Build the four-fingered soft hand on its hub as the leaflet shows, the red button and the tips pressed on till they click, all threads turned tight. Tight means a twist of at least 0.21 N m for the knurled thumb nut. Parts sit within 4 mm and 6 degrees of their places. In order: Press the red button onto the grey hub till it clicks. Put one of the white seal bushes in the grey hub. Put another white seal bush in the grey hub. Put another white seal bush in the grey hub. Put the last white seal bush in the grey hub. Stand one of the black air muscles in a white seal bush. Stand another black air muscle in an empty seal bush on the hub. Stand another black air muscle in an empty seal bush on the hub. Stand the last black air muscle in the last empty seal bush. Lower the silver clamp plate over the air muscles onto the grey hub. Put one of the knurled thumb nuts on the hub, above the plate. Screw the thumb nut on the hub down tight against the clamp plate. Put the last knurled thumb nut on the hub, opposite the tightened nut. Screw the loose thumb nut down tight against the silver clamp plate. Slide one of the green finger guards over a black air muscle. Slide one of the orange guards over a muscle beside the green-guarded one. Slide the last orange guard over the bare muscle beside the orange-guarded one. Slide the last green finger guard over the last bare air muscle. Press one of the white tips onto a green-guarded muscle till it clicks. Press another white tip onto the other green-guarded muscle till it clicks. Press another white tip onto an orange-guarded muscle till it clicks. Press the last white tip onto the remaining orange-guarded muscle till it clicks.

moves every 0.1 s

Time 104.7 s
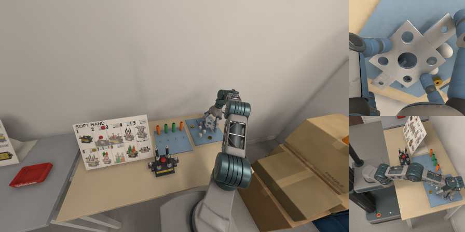C542 R573671421483598496403482485072t500456656i598500655m500547657r392500651e574589357

R470476471498514498500
R466476466498516498500
R464476464497517498500
R462476463497517498500
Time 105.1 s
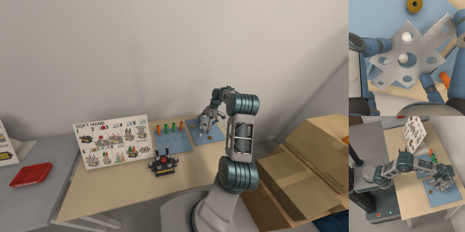C542 R561662409485599497401485506072t500456656i598500655m500547657r392500651e567571344

R462477463497517497500
R462477463497517498500
R461477464497517498500
R461477464497518498500
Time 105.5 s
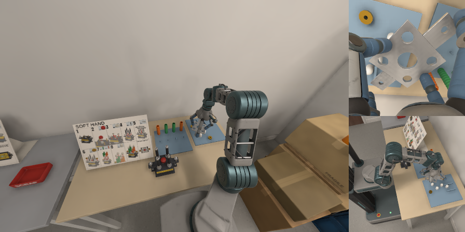C542 R543652391489599498407490535072t500456656i598500655m500547657r392500651e559559328

R461477464497518498500
R461477464497518498500
R461477464498517498500
R461476464498517498500
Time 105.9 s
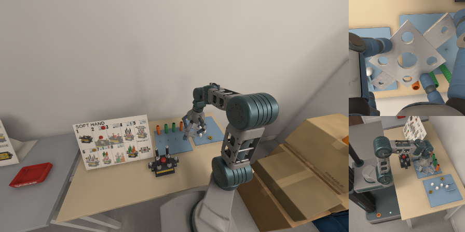C542 R527642375492600499419494559072t500456656i598500655m500547657r392500651e554553313

R462476463498518498500
R462477464498518498500
R461477464498517499500
R460477464498517499500
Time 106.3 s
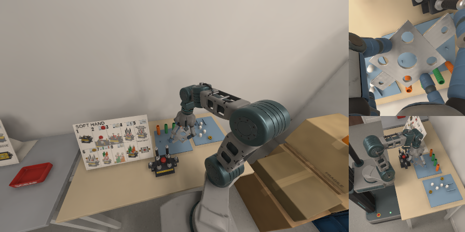C542 R514634361495600500435497576072t500456656i598500655m500547657r392500651e552552301

R461477464498518498500
R460478464499518498500e499502494
R460480463499518498500
R460486463499518498500
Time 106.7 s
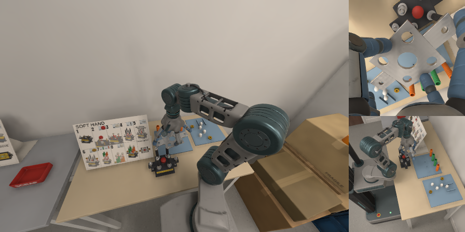C542 R496624344498600501461499592072t500456656i598500655m500547657r392500651e552553297

R461495465499517498500
R469508473499513499500
R481518482499508500500
R491519491499504500500
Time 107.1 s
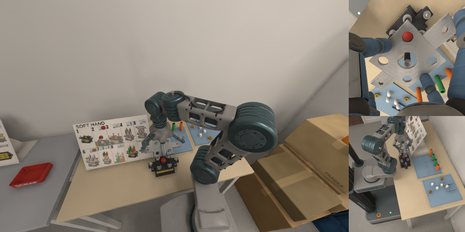C542 R485627334500600500477500597072t500456656i598500655m500547657r392500651e548554299

R497513497
R499506499
hold
R500500500
hold
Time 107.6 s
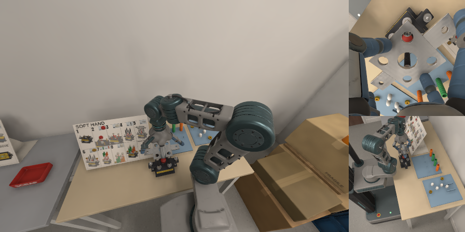C542 R484631333500600500478500597072t500456656i598500655m500547657r392500651e547553299

hold
R500504500501500500500
R500508500
R500510499
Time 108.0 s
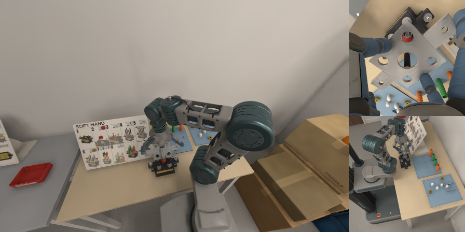C542 R484634333500600501478500597072t500456656i598500655m500547657r392500651e547553299

R500509499
R500505500
R500501500
hold
hold
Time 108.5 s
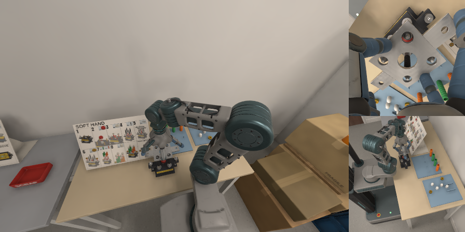C542 R484636333500600501478500597072t500456656i598500655m500547657r392500651e546553299

R500503500
R500507500
R500509500
R500511500
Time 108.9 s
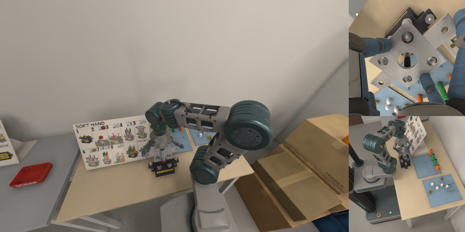C542 R484638333500600501478499597072t500456656i598500655m500547657r392500651e546553300

R500517500
R500524500
R500527500501500500500
R500526500
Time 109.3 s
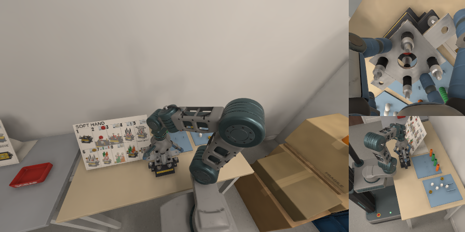C542 R484648333501600501478499597072t500456656i598500655m500547657r392500651e542553301

R500521500e492498509
R501516500e494499509
R501508500
hold
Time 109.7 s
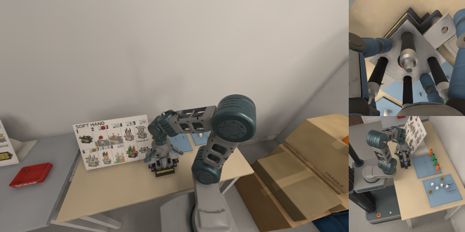C542 R484655333501600501478499597072t500456656i598500655m500547657r392500651e539552304

hold
hold
R501503500
R500507499
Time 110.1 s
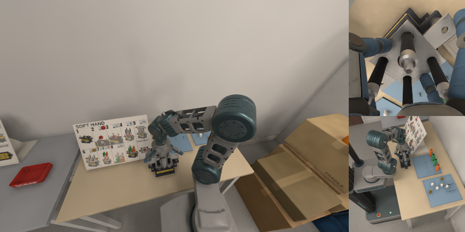C542 R484656333500600502478499597072t500456656i598500655m500547657r392500651e539552304

R500510500
R500511500e494500508
R501511500e494500508
R501510500e495501506
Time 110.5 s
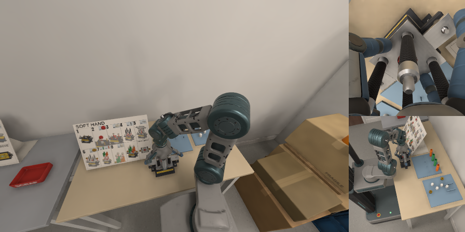C542 R484661333501600501478499597072t500456656i598500655m500547657r392500651e536552307

R500506500
hold
hold
R500501500t500528490i502500499m500455481r498500498
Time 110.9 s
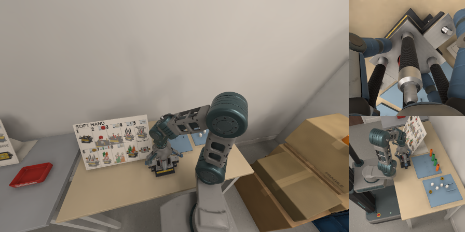C542 R485662333500600501478499597072t500456656i598500655m500547657r392500651e536552308

Rt500513497i510500495m500475493r494500496
Rt500494501i520500488m500501500r491500493
Rt500487502m500510501r490500492
Rt500485502i514500490m500512501r492500494
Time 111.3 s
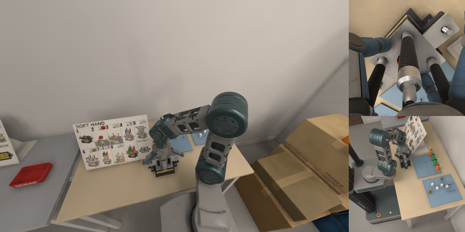C542 R484662333500600501478499597075t500453657i613500647m500547657r384500645e536552308

Rt500484501i509500493m500514501r494500495
Rt500493500i507500494m500511500r495500495
Rt500500499m500503500
R500497500t500503500i503500497m500499500
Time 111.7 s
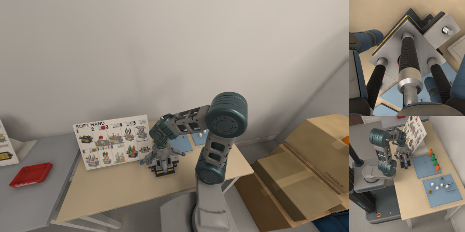C542 R485662333501600501478499597103t500439658i622500639m500561658r377500639e535552308

R500493500t500503500m500496500
R500485500
R500475500
R500465500i500500501
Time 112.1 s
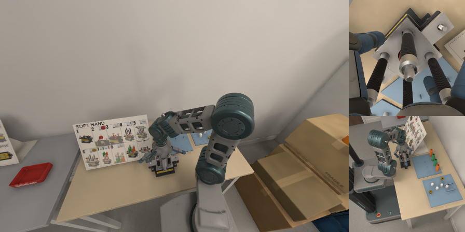C542 R485656333500600502478499597097t500442658i624500638m500558658r376500639e540552306

R500458500
R500457500
R500461500
R500470500
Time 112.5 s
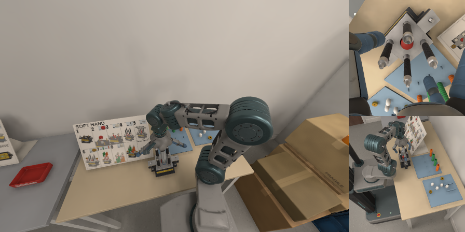C542 R484638333500600502478498597096t500442658i624500638m500558658r376500638e547552302

R500480500
R500489500
hold
Ri500500499
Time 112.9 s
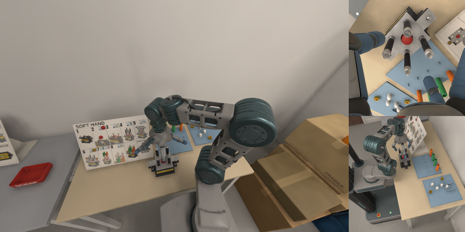C542 R485632333500600501478499597096t500442658i624500639m500558658r376500639e549553302

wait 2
Rt500498501i499500501m500502501r501500501
Rt500490502i492500506m500511502r508500506
Rt500480502i481500513m500523502r519500513
Rt500472500i474500517m500530500r526500517
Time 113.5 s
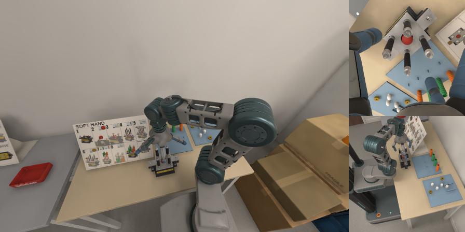C542 R485633333500600501478499597115t500433660i617500644m500567660r383500644e548553302

Rt500474498i477500513m500527498r523500513
Ri485500508
hold
Rm500502499
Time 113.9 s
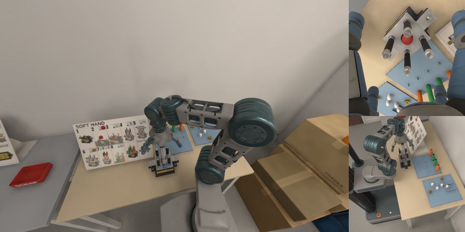C542 R485633333500600501478499597160t500407658i595500657m500593658r405500657e548553302

hold
R500497501t500512500i487500501m500488500r513500501
R500491501i487500500
R504484506500497500500t500511500i489500500m500489500r512500500e504499502
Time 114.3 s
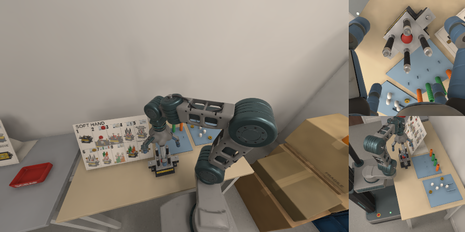C542 R485630333500600501477499597147t500418658i583500658m500583658r417500658e549553301

R509478514500492500500t500510499i490500499m500490499r510500499
R516481523500488500500t500511499i489500499m500489499r510500499
R519492530500484499500t500511500i489500500m500489500r511500500
R521504534500482499500t500512500i489500500m500488500r512500500
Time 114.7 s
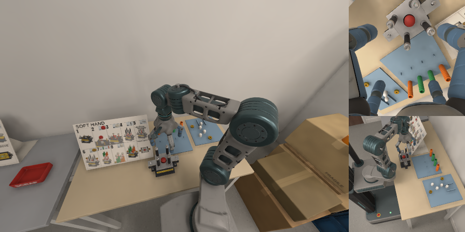C542 R491624344500600501458499591123t500430658i572500657m500572657r428500657e550552302

R522512536500482499500t500512500i488500500m500488500r512500500
R522516536500482500500t500511500i488500500m500488500r512500500
R522517535500482500500t500512500i488500500m500488500r512500500
R522518535501482500500t500512500i488500500m500488500r512500500
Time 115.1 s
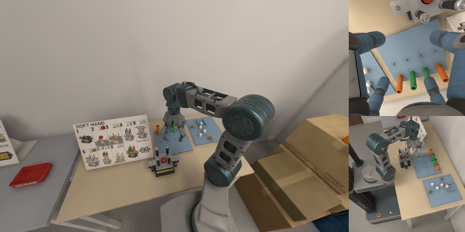C542 R501631359500600500435500576094t500445658i558500658m500558658r442500658e548552305

R522518536501482500500t500512500i488500500m500488500r512500500
R522518536501482500500t500512500i488500500m500488500r512500500
R523519535501482499500t500512500i488500500m500488500r512500500
R522519535501482499500t500505500i488500500m500488500r512500500
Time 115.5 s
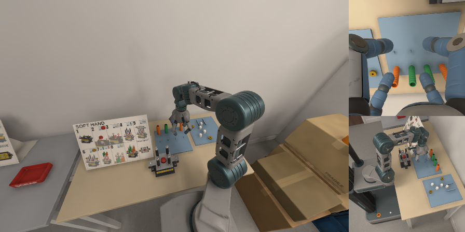C542 R510639374501600500417501556066t500460658i544500658m500544658r456500658e546553314

R522518536501482500500t500505500i494500500m500495500r506500500
R522518536501482500500t500503500i494500500m500495500r506500500
R522518535501481500500t500505499i495500499m500495499r505500499
R522518535501481500500t500512496i483500494m500483494r517500494
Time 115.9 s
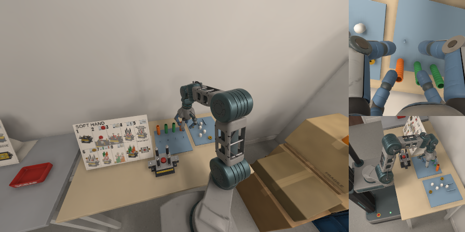C542 R520647389500600499405500531054t500464657i537500657m500537657r464500657e545557325

R522518536501482500500t500501500i499500500m500498500r501500500
R522519536501482500500t500497501m500502501
R521519536501482500500
R521521536501482500500
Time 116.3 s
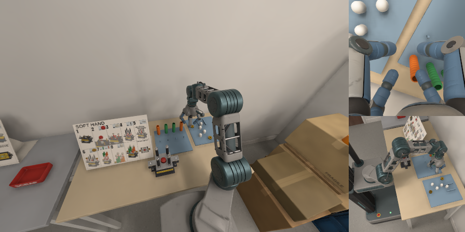C542 R529655404500600499400500504053t500464657i536500657m500536657r464500657e546564338

R522523535501482499500
R520527533502483499500
R516530529502485500500
R512527521501489500500
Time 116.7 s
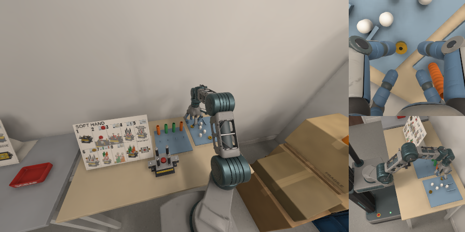C542 R537666417500600499402500481054t500463657i536500657m500536657r464500657e547574350

R506521511
R501513504501498500500
hold
hold
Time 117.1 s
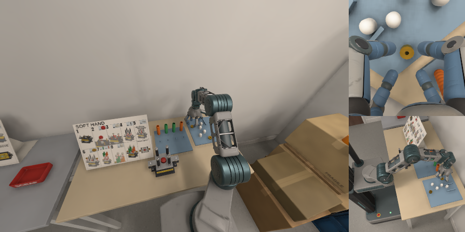C542 R538671419500600500403500477054t500463657i536500657m500536657r464500657e548578353

hold
hold
hold
R499504500t500505500i495500500m500495500r505500500
R499510500
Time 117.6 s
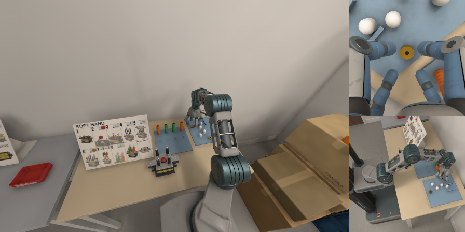C542 R538671419500600500403500477053t500464657i536500658m500536657r464500657e548578354

R499518500t500505500i495500500r505500500
R499523500t500505500i495500500m500495500r505500500
R499520500t500505500i495500500m500495500r505500500
R500513500t500505500i495500500m500495500r505500500
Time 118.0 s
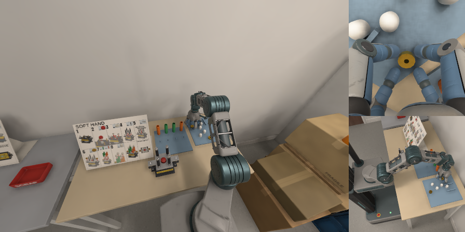C542 R537680419500600500403500477038t500472657i529500658m500529657r472500657e547581356

R500506500t500505500i495500500m500495500r505500500
Rt500505500i495500500m500495500r505500500
Rt500505500i495500500m500495500r505500500
Rt500505500i495500500m500495500r505500500
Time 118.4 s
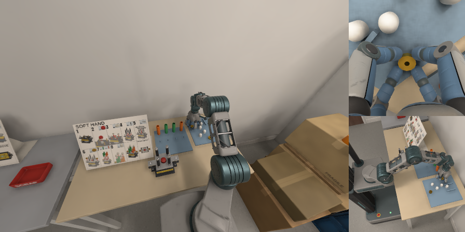C542 R537681419500600500403500477027t500477658i523500658m500523657r477500658e547582356

Rt500499500i495500500m500495500r505500500
Rt500501499i498500499m500499499r501500499
Rt500506497i492500496m500492496r508500496
Rt500511496i485500493m500486493r514500493
